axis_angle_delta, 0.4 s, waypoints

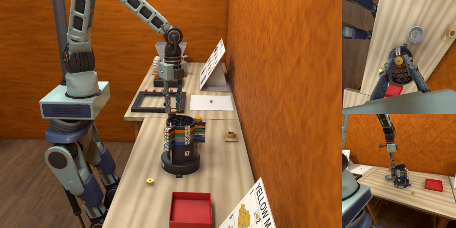R 419 -90 226, 0 0 -100, 81 58 0, 34. Base. Camera 505 -1315 718, -7 92 -39, 100 7 -1

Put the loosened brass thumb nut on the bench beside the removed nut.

position: 0.0 -0.1 0.0; rotation: 0.00 0.00 -1.00 53.6
base: 0.0 0.0 0.0
